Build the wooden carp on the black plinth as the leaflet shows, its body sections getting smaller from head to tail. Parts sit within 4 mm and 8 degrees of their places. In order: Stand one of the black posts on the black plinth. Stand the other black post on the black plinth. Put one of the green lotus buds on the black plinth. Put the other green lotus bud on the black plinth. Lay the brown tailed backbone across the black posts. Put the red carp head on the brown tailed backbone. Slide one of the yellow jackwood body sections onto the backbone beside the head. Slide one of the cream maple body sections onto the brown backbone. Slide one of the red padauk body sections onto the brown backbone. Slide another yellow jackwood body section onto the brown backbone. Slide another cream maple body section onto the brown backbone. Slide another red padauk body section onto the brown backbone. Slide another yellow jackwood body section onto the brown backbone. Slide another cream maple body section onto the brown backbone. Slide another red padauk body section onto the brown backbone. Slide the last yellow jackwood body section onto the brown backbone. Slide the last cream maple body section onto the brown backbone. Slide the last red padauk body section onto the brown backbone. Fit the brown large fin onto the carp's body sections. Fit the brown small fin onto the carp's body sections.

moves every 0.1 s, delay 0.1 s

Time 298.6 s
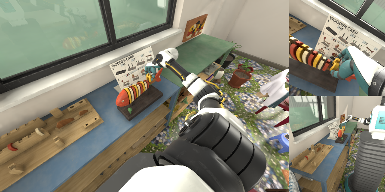C549 R507632410485598486432500573025t514518624i515571626m506545563r490543556l478542551e567593327 E457549

R497512496509499490500
R497510497508499491500
R498506498506500494500
Rt502512498
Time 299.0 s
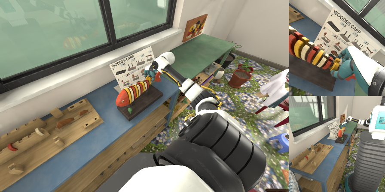C549 R507637409496600495431501573025t514518624i515571626m506545563r490543556l478542551e565599325 E457549

R500499499
hold
hold
hold
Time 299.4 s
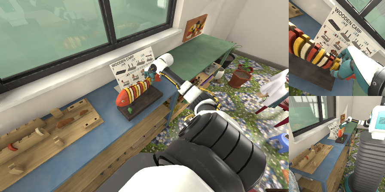C549 R507638409498600498432501573025t515518624i515571626m506545563r490543556l478542551e564600324 E457549

hold
R499500498
R499503498
R499505498
R499504499
R499502498
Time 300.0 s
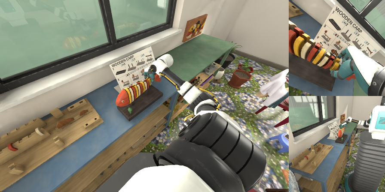C549 R507640409498600498432501573025t516518624i515571626m506545563r490543556l478542551e564601324 E457549

R498500498
R497499497
R497498497499500501500
R498500497497500503500
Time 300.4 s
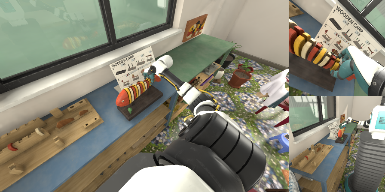C549 R506641409498600498432501573025t515518624i515571626m506545563r490543556l478542551e563602323 E457549

R499501498495500505500
R501503500493500508500
R502503501491500510500
R501502500493501508500
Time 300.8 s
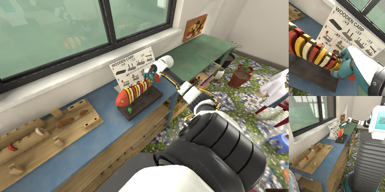C549 R506642408492599492431501573025t515518624i515571626m506545563r490543556l478542551e563600324 E457549

hold
R500498499
R500498499
hold
